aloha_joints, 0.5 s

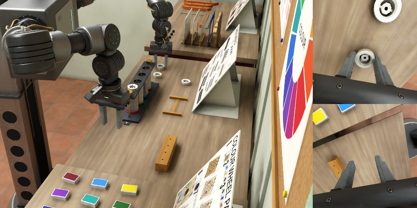R joints 129 61 -123 133 -79 14 85, 381 -391 182, 0 0 -100, -96 29 0, 44. L joints 100 51 -123 105 -64 -1 -125, 478 393 22, 0 0 -100, -100 -5 0, 39. Torso joints 720. Base. Camera 600 -1370 860, -7 85 -52, 100 9 2
[1.739, 0.895, -2.149, 1.834, -1.111, -0.014, -2.186, 0.35, 2.250, 1.072, -2.149, 2.323, -1.384, 0.246, 1.482, 0.40, 0.720, 0.000, 0.000, 0.000]

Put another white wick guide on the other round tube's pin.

[1.816, 0.889, -2.112, 1.913, -1.191, 0.027, -2.087, 0.26, 2.250, 1.074, -2.150, 2.323, -1.384, 0.245, 1.479, 0.40, 0.720, 0.000, 0.000, 0.000]
